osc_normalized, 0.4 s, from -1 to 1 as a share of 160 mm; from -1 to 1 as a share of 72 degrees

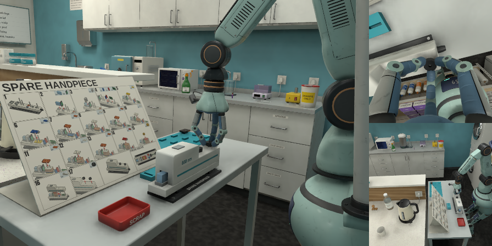R 316 56 90, 0 0 -100, -74 -68 -1, 19, tips 0 -18 146, 16 9 146, -14 9 145. Base. Camera -75 800 327, 53 -82 -22, -83 -55 4

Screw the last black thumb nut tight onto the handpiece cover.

[0.004, 0.000, 0.001, 0.000, 0.001, 0.126, 0.63, 0.000, -0.070, 0.023, 0.077, 0.047, 0.030, -0.057, 0.050, 0.025, 0.000, 0.000, 0.000]
